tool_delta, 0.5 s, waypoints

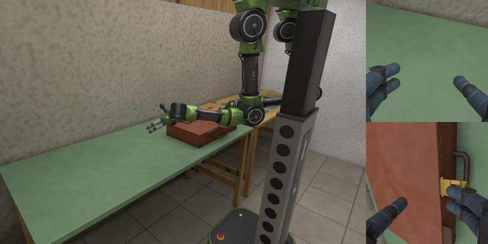R 286 512 1451, -42 82 39, 60 57 -56, 53, tips 0 -36 145, 12 34 147, -12 34 147. L -140 435 1081, -71 59 38, 49 2 87, 74, tips 0 46 146, 12 -45 147, -12 -45 147. Base. Camera 665, 1 35 94, 100 -2 0

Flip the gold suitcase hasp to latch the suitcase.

R500499508500500500509t500495500i500505500m500505500 L500500500500500500501t500500500i500500500m500500501 B500500500
